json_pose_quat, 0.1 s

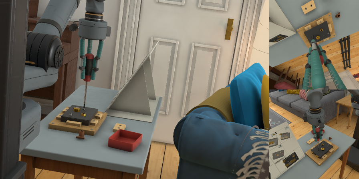R 661 -91 172, 0 0 -100, -95 -31 0, 28. Camera -883 -416 529, 97 9 -24, 13 -98 12
{"arm": {"position": [0.661, -0.091, 0.172], "rotation": [0.000, 0.809, -0.588, -0.003], "gripper": 0.028}}

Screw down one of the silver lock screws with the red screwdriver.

{"arm": {"position": [0.661, -0.090, 0.172], "rotation": [-0.003, 0.932, -0.362, -0.003], "gripper": 0.000}}
